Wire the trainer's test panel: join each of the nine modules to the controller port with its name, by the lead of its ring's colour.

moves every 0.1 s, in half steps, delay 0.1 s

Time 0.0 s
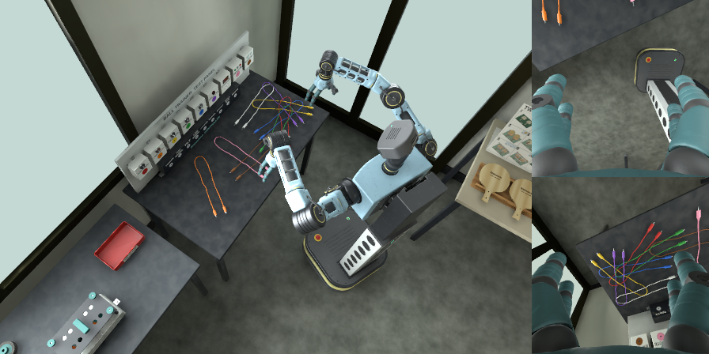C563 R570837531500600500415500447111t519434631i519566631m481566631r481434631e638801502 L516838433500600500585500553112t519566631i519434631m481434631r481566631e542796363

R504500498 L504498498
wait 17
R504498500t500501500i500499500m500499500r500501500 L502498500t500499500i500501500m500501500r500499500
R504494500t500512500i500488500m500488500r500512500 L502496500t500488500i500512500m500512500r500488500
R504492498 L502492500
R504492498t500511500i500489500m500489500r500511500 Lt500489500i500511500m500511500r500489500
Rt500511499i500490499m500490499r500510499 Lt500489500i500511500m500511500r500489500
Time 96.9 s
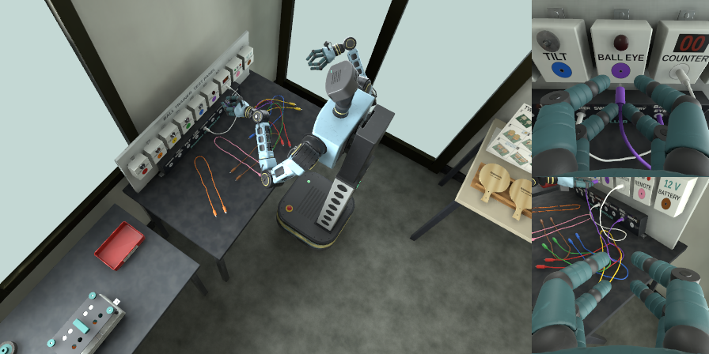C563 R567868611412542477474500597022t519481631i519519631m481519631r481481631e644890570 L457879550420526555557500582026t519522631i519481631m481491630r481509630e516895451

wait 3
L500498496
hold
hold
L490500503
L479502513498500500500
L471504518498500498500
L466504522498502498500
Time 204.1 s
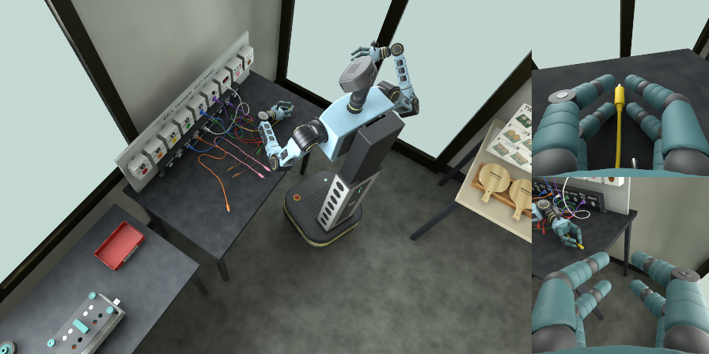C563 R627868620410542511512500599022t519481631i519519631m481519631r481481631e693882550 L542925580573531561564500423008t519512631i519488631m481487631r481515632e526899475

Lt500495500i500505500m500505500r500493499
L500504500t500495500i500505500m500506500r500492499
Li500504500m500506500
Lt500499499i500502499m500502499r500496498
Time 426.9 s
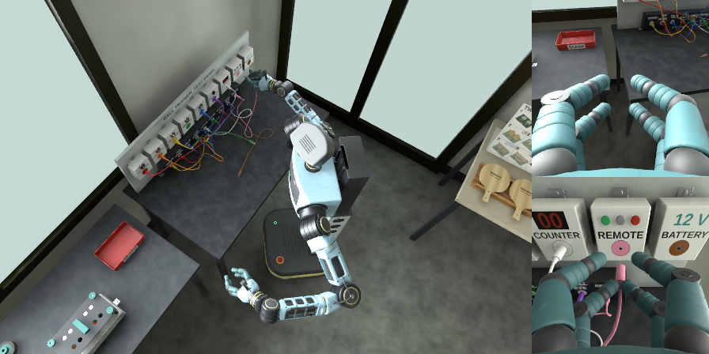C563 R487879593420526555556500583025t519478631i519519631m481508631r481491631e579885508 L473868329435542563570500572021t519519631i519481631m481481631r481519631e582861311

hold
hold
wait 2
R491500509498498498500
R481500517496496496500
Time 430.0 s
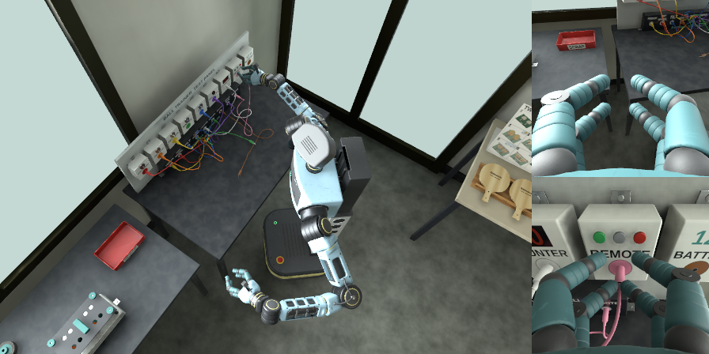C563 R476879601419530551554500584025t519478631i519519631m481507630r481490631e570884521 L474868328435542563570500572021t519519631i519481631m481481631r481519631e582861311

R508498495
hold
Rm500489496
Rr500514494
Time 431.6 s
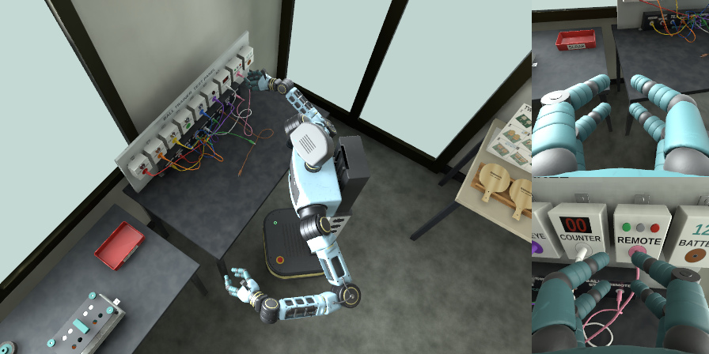C563 R485874585415529544546500589022t519481631i519519631m481520631r481480631e581883510 L473868329435542563570500572021t519519631i519481631m481481631r481519631e582861311

R497496371500446500500
R492498379500444500500
R492500385498444500500
R491500391498444500500
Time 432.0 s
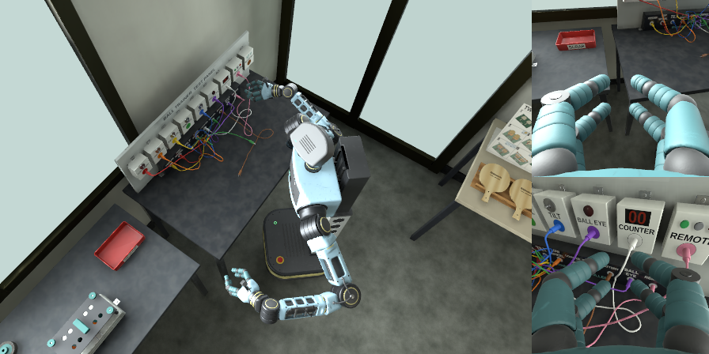C563 R485874565407529520521499598022t519481631i519519631m481520631r481480631e587881503 L473868328435542563570500572021t519519631i519481631m481481631r481519631e582861311

R493502397498444500500
R493506401500444500500
R493510403500444500500
R490518405500444500500
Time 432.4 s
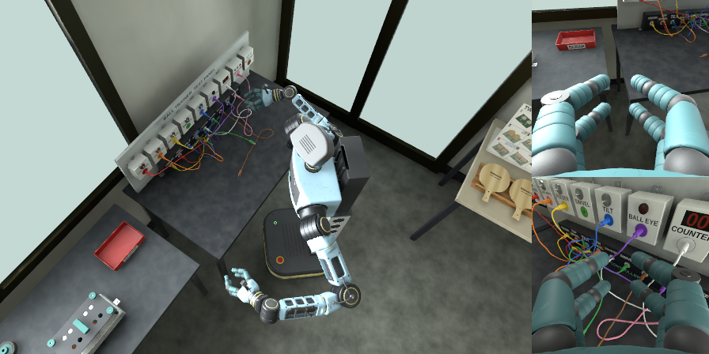C563 R484874549405530494493500600022t519481631i519519631m481520631r481480631e588880501 L473868328435542563570500572021t519519631i519481631m481481631r481519631e582861311

R490524407498444500500
R490530411498444500500
R492536413500444500500
R492544417500444500500
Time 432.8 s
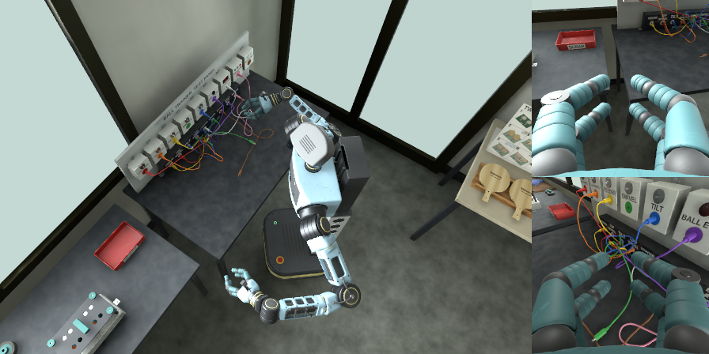C563 R482878534411530467465500594022t519481631i519519631m481520631r481480631e587881503 L473868328435542563570500572021t519519631i519481631m481481631r481519631e582861311

R493550419500444500500
R491554419500446500500
R491558419500446498500
R492562417500446498500
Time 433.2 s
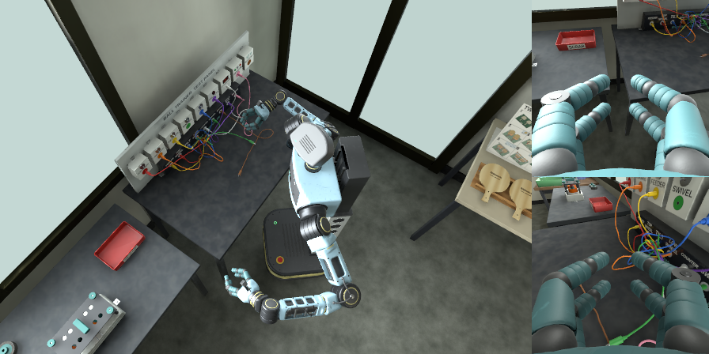C563 R481885520424530443440500580022t519481631i519519631m481520631r481480631e584883506 L473868328435542563570500572021t519519631i519481631m481481631r481519631e582861311

R492564413500446498500
R492568409500446498500
R490574405500448498500
R489580401502450500500
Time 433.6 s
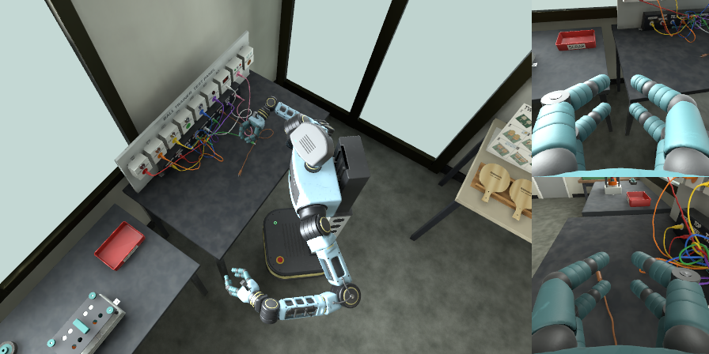C563 R480895506443530424420500560022t519481631i519519631m481520631r481480631e579885511 L473868328435542563570500572021t519519631i519481631m481481631r481519631e582861311

R487584403502452500500
R488582415502460500500
R489574433502470498500
R493552457
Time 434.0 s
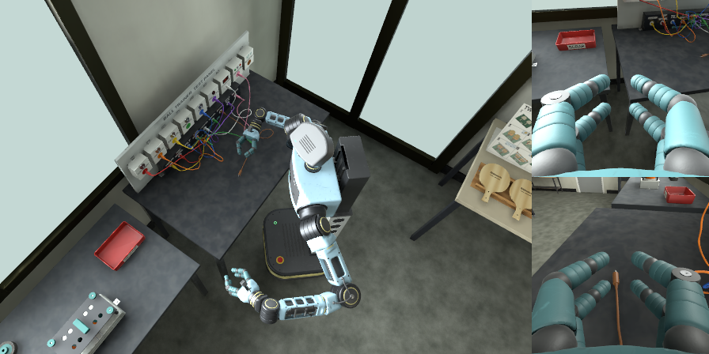C563 R479908492463530412408500539022t519481631i519519631m481520631r481480631e571888514 L473868328435542563570500572021t519519631i519481631m481481631r481519631e582861311

hold
hold
hold
R500500500500500500500
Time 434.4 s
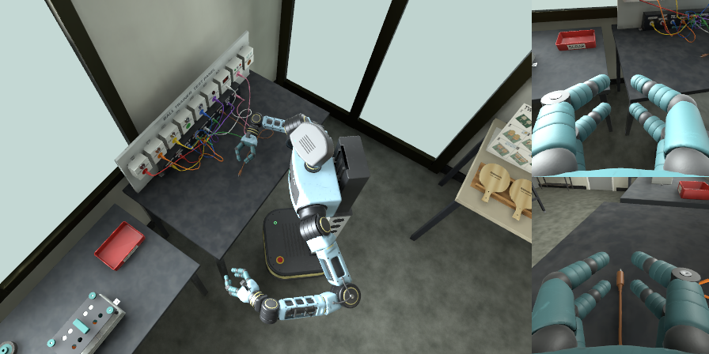C563 R478913487468531410406500534022t519481631i519519631m481520631r481480631e568889514 L473868328435542563570500572021t519519631i519481631m481481631r481519631e582861311

hold
R498502500t500503500i500497500m500497500r500503500
R496516494t500505499i500491498m500492498r500508498
R495530486t500502500i500498500m500498500r500503500
R493542480t500506498i500489496m500489496r500510497
R494548476t500499501i500502501m500502501r500498501
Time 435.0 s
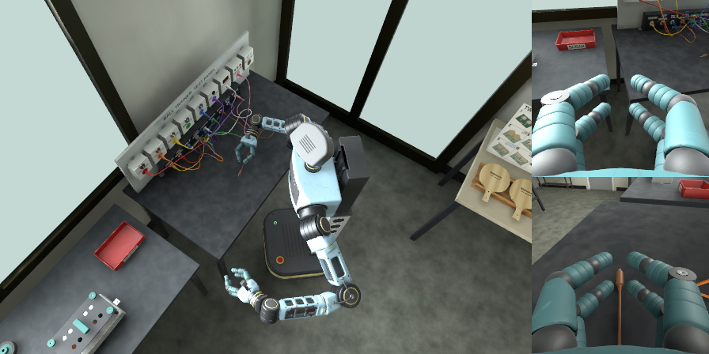C563 R477915487468531410406500534014t519484630i519514630m481515630r481485630e567890514 L473868328435542563570500572021t519519631i519481631m481481631r481519631e582861311

R494546476i500503501
R494540478
R495534484
R497526488
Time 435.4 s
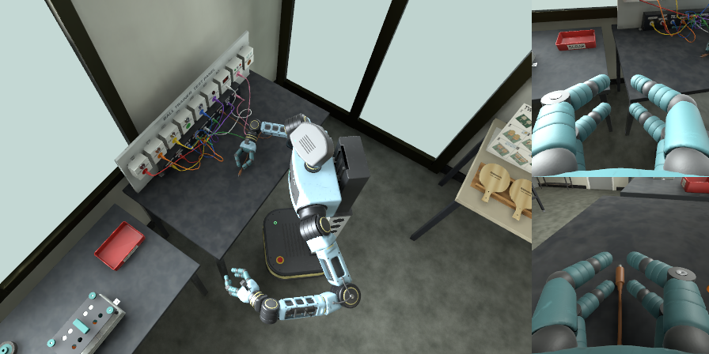C563 R476922483468531410406500534015t519484631i519515631m481516631r481484630e566892511 L473868328435542563570500572021t519519631i519481631m481481631r481519631e582861311

hold
R500510496
R500504500
hold
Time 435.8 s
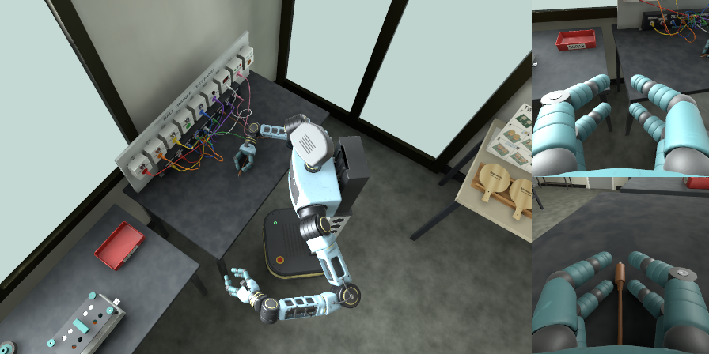C563 R476925481468531410406500534016t519483631i519516631m481517631r481483631e565892510 L473868328435542563570500572021t519519631i519481631m481481631r481519631e582861311

Rr500500501
R500502500500500500500
Rt500505500i500496500m500496500r500504500
Rr500505500
Rt500505500i500495500m500495500r500505500
Rt500505500i500495500m500495500r500505500
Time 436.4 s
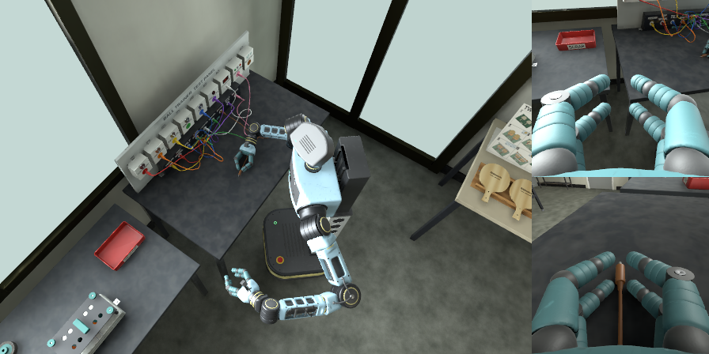C563 R476925481468530410406500534009t519488631i519513631m481515631r481485631e565893510 L473868328435542563570500572021t519519631i519481631m481481631r481519631e582861311

Rt500505500i500495500m500495500r500506500
Rt500505500i500495500m500495500r500506499
Rt500505500i500495500m500494500r500507499
Ri500495500m500494500r500507499
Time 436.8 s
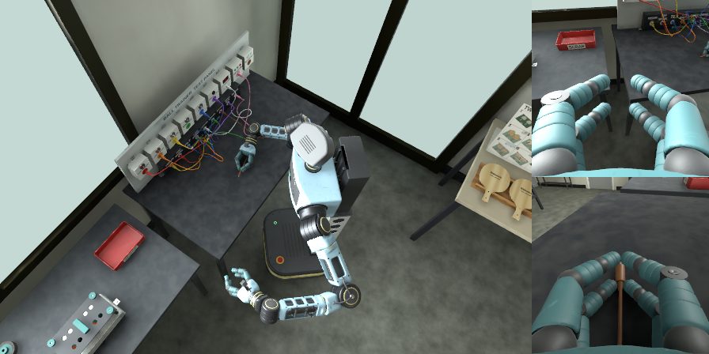C563 R476925481468530410406500534000t519493631i519508631m481511632r481488632e565893510 L473868328435542563570500572021t519519631i519481631m481481631r481519631e582861311

Rt500502499i500497499m500496498r500505498
R500504502t500503498i500495497m500494497r500507497
hold
Rr500506497
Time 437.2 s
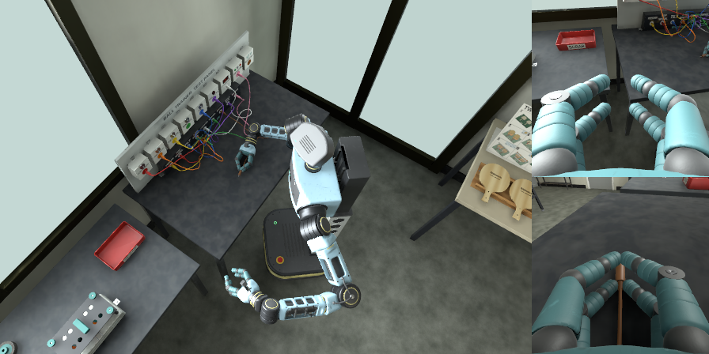C563 R476925481468530410406500534000t519494631i519507631m481510632r481490632e565893510 L473868328435542563570500572021t519519631i519481631m481481631r481519631e582861311

Ri500496498
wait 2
R502476504
R506448506
R521416515
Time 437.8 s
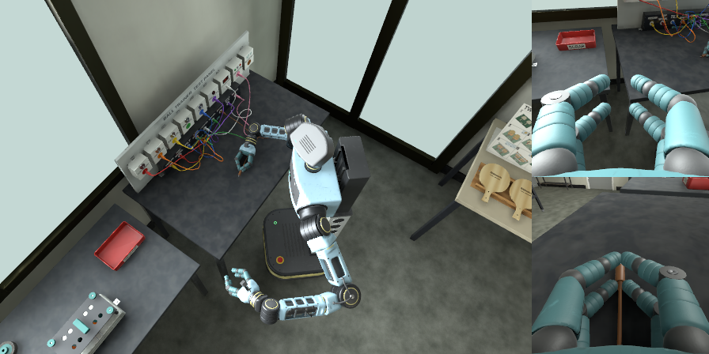C563 R476925481468530410406500534000t519494631i519507631m481509631r481490631e565893510 L473868328435542563570500572021t519519631i519481631m481481631r481519631e582861311

R542400527t500511495i500484492m500483492r500518492
R571410545t500518489i500473483m500472483r500529483
R594428561t500521487i500469479m500467478r500533478
R605446577i500469479
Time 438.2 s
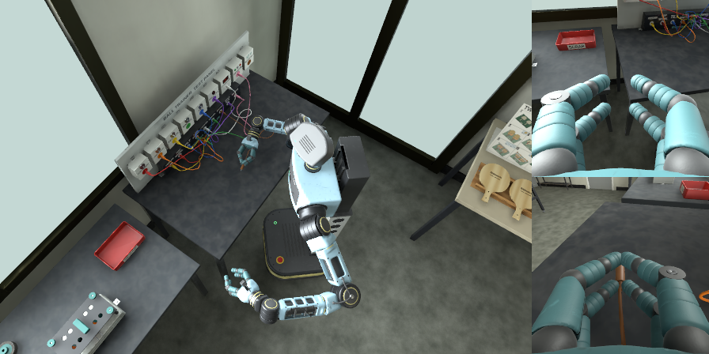C563 R480912485468531411406500534000t519496630i519506630m481508631r481491631e571889512 L473868328435542563570500572021t519519631i519481631m481481631r481519631e582861311

R606454591r500532478
R599458603
R591458612
R580456618
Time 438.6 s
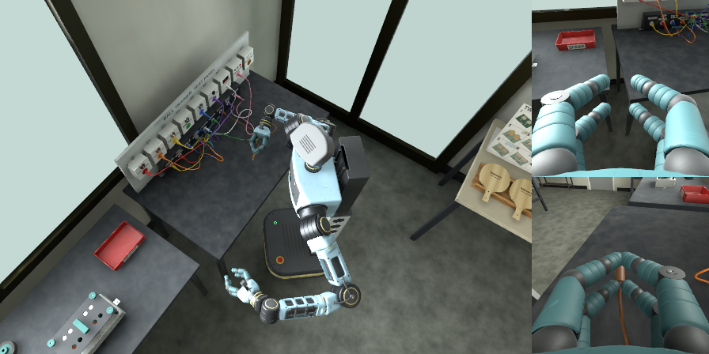C563 R496904497467531411406500534000t519496630i519506630m481508631r481492631e582881512 L473868328435542563570500572021t519519631i519481631m481481631r481519631e582861311

R572452623498502500500
R566452625498514500500
R564452625498528502500
R562454618498540502500e530468496
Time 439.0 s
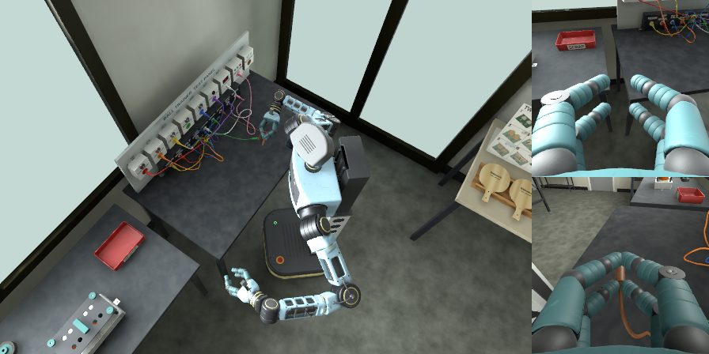C563 R508897516466531411407500536000t519496630i519506630m481508631r481492631e585875516 L473868329435542563570500572021t519519631i519481631m481481631r481519631e582861311

R559456612498546502500
R551460604498550502500
R544464597498552502500
R536468593498552500500
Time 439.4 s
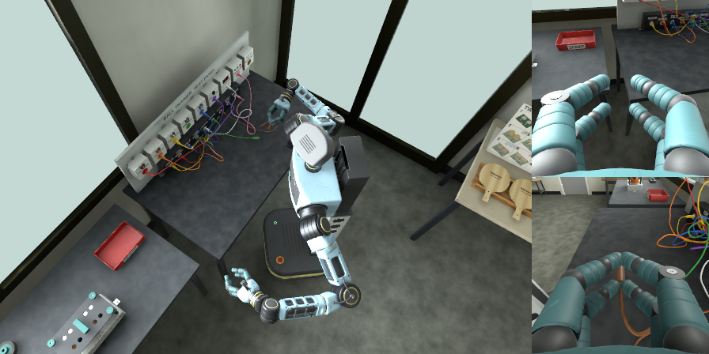C563 R516890533447530421417500555000t519496630i519506630m481508631r481492631e590871515 L473868329435542563570500572021t519519631i519481631m481481631r481519631e582861311

R528472590500552500500e503510478
R520474588500552500500e497516480
R512478587500554502500e497516482
R504480584498554502500e495516486
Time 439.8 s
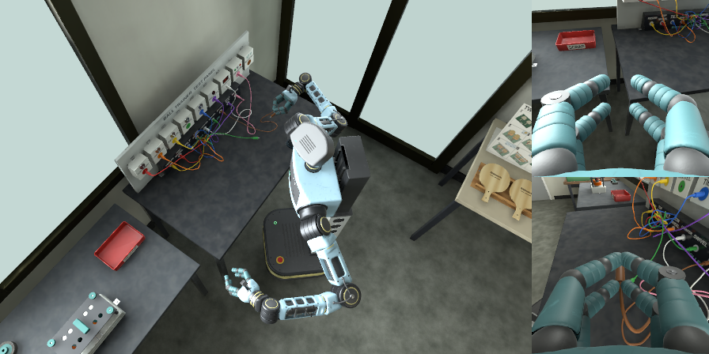C563 R521885547428530438435500576000t519496630i519506630m481508631r481492631e591871512 L473868329435542563570500572021t519519631i519481631m481481631r481519631e582861311

R500482584498554502500e487526485
R494484582498552502500e485528487
R488486581500552502500
R485486579500554502500
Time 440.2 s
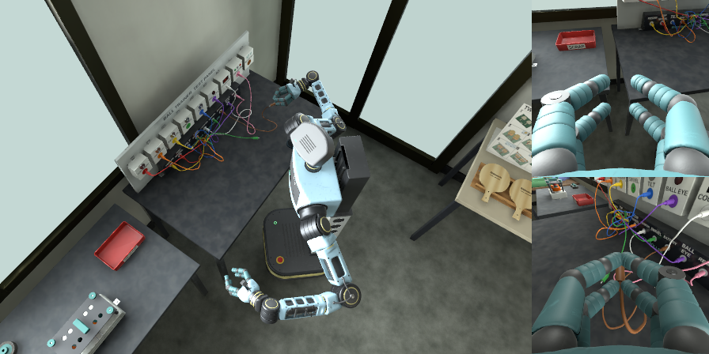C563 R521882561413529460458500591000t519496630i519506630m481508631r481492631e590874510 L473868329435542563570500572021t519519631i519481631m481481631r481519631e582861311

R485486579500554502500
R484486581500554502500
R482486581500554502500
R482486583500554502500
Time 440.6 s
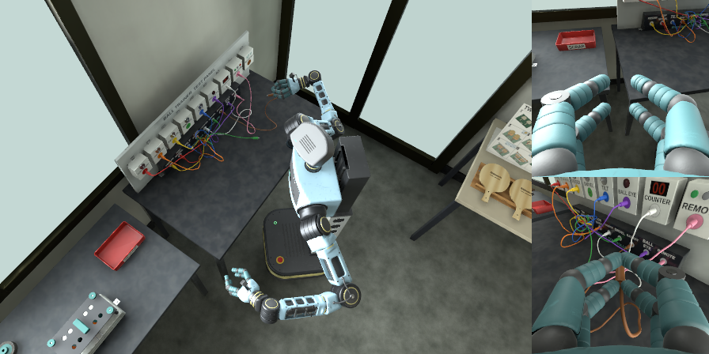C563 R518880574405528485484500599000t519496630i519506630m481508631r481492631e589876509 L473868329435542563570500572021t519519631i519481631m481481631r481519631e582861311

R480486585500554502500
R480486589502554502500
R478486591502554502500
R472486594502554502500
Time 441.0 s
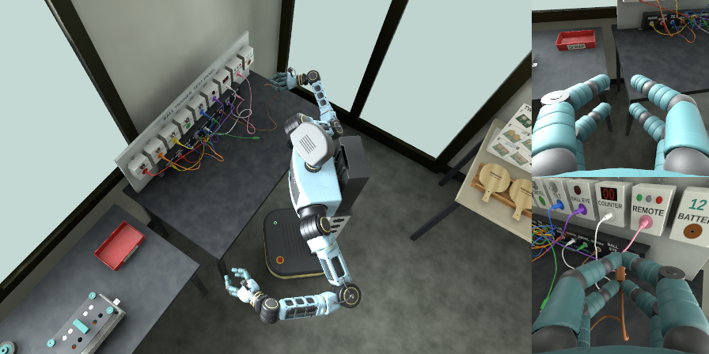C563 R515878587405527511512501599000t519496630i519506630m481508631r481492631e588878509 L473868329435542563570500572021t519519631i519481631m481481631r481519631e582861311

R465490598500554502500
R453496601502552502500e486492535
R443504600502550502500e481490545
R436512586502542502500
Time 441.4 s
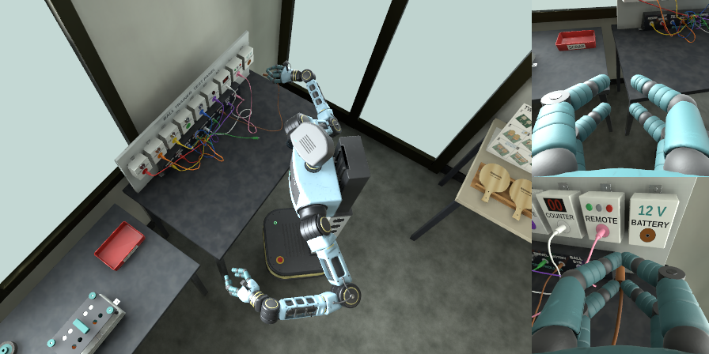C563 R511877602411527537538501592000t519496630i519506630m481508631r481492631e585878512 L473868329435542563570500572021t519519631i519481631m481481631r481519631e582861311

R437516566502532500500
R453514539502520500500
R473508520
hold
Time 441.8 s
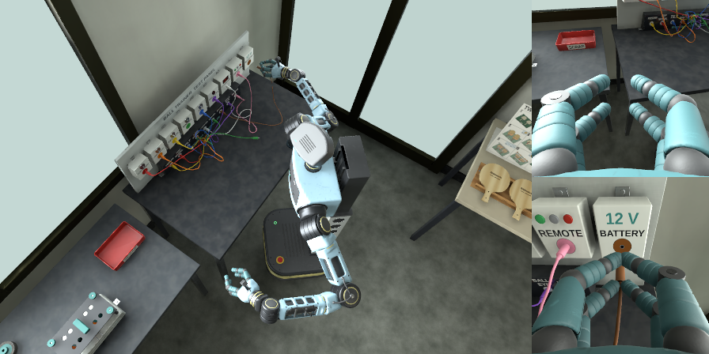C563 R502878614419526553555500584000t519496630i519506630m481508631r481492631e582876519 L473868329435542563570500572021t519519631i519481631m481481631r481519631e582861311

hold
hold
hold
Rt500490500i500505499m500479488r500521488
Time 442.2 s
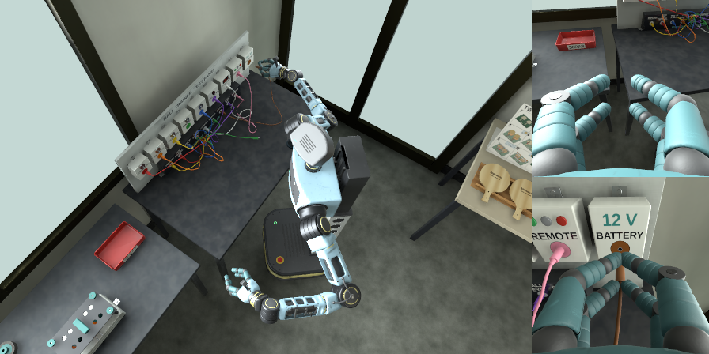C563 R501879615420526555557500582000t519496630i519506630m481508631r481492631e581876520 L473868329435542563570500572021t519519631i519481631m481481631r481519631e582861311

Rt500489501i500506500r500521489
Rt500488501
Rt500487501i500508501
Ri500508501
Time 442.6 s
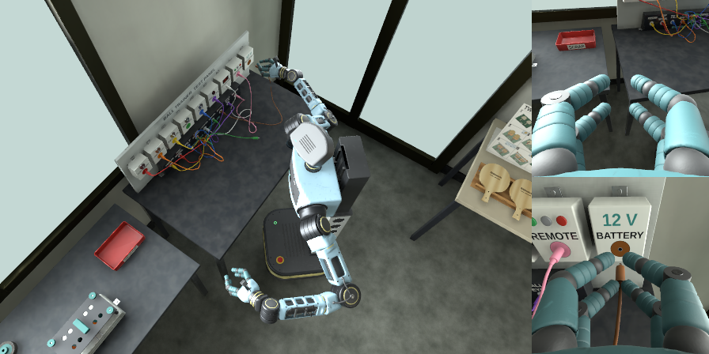C563 R501879615420526555557500582009t519485631i519511630m481508631r481491631e581876520 L473868329435542563570500572021t519519631i519481631m481481631r481519631e582861311

Ri500509501m500485493r500515493
Ri500508501
hold
hold
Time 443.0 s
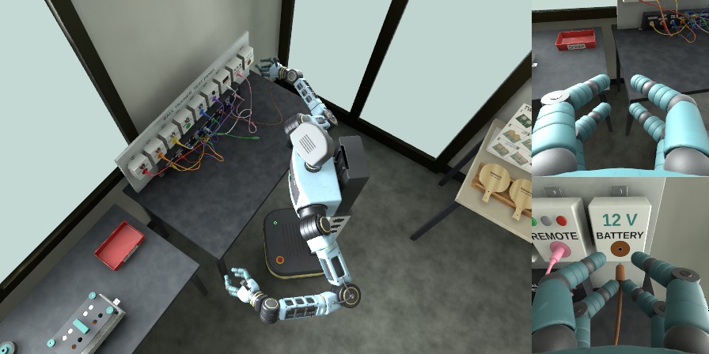C563 R501879615420526555557500582026t519477631i519520631m481508631r481491631e581876520 L473868329435542563570500572021t519519631i519481631m481481631r481519631e582861311

R489500507
R479500513500500502500
R471500518
R469500520502500502500
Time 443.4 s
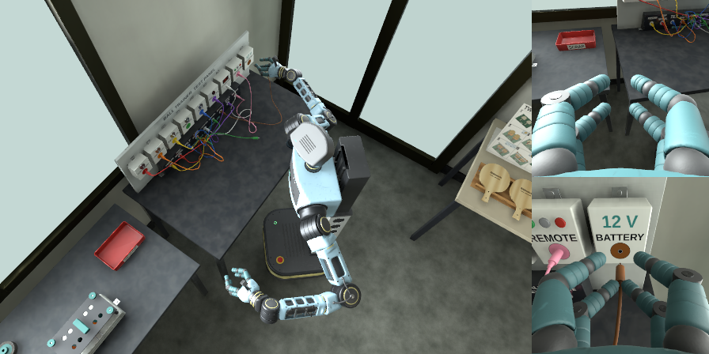C563 R499879617420525555556500583028t519477631i519522631m481508631r481491631e581876521 L473868329435542563570500572021t519519631i519481631m481481631r481519631e582861311

R473500518
R479500515
R485500511
R487500509
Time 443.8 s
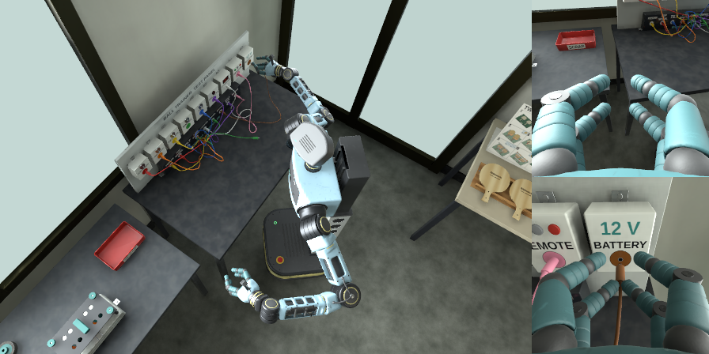C563 R495879619420524555556500583028t519477631i519522631m481508631r481491631e577876524 L473868329435542563570500572021t519519631i519481631m481481631r481519631e582861311

R489500507
R492500505
R492500505
R492500505
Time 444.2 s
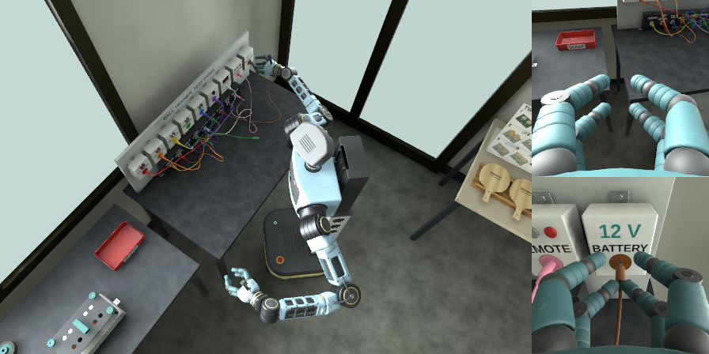C563 R493879621420525555556500583028t519477631i519522631m481508631r481491631e576876525 L473868329435542563570500572021t519519631i519481631m481481631r481519631e582861311

hold
hold
hold
R492500505
R487498507
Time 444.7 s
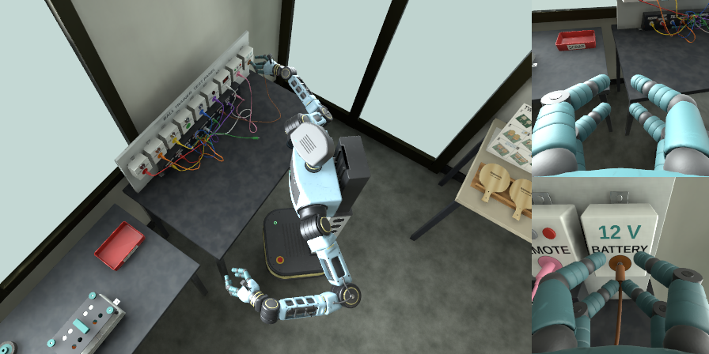C563 R493879621420525555557500582028t519477631i519522631m481508631r481491631e575876526 L473868329435542563570500572021t519519631i519481631m481481631r481519631e582861311

R483498511
R481500513
R479502513
R477504514
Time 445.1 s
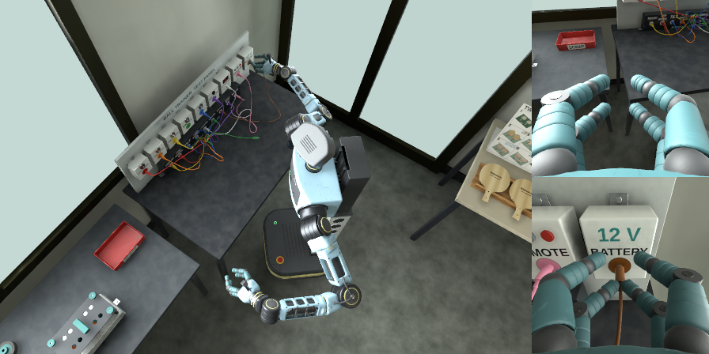C563 R492879622420525555557500582028t519477631i519522631m481508631r481491631e575876527 L474868328435542563570500572021t519519631i519481631m481481631r481519631e582861311

R473504516
R471506516
hold
R481504513
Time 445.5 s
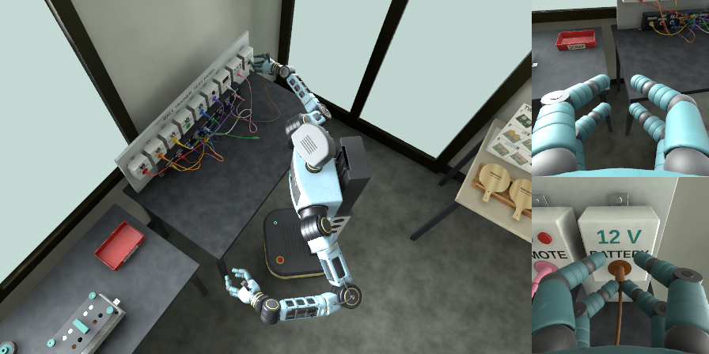C563 R491879622420525555557500582028t519477631i519522631m481508631r481491630e574875528 L474868328435542563570500572021t519519631i519481631m481481631r481519631e582861311

R492502503
R504498496
R506498494
Rm500489495r500510496
